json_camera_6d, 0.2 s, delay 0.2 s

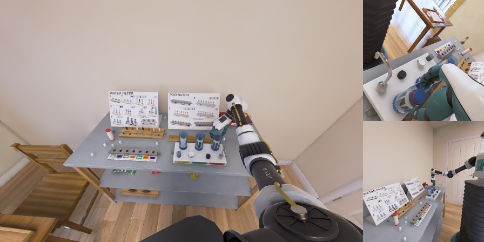R 231 93 764, 1 76 64, -94 23 -26, 49, tips 16 15 125, 24 79 125, 7 79 126, -10 43 56, -22 42 51. Base. Head -22 40. Camera 723, 0 -76 -65
{"arm": {"position": [0.231, 0.093, 0.764], "rotation": [0.344, 0.603, -0.719, -0.939, 0.226, -0.260], "gripper": 0.049, "thumb": [0.016, 0.015, 0.125], "index": [0.024, 0.079, 0.125], "middle": [0.007, 0.079, 0.126], "ring": [-0.010, 0.043, 0.056], "little": [-0.022, 0.042, 0.051]}, "base": [0.000, 0.000, 0.000], "head": [-0.386, 0.698]}

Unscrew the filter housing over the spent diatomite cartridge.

{"arm": {"position": [0.232, 0.093, 0.764], "rotation": [0.156, 0.635, -0.756, -0.988, 0.104, -0.116], "gripper": 0.064, "thumb": [0.016, 0.005, 0.124], "index": [0.024, 0.087, 0.125], "middle": [0.007, 0.087, 0.125], "ring": [-0.010, 0.042, 0.058], "little": [-0.022, 0.041, 0.052]}, "base": [0.000, 0.000, 0.000], "head": [-0.387, 0.698]}
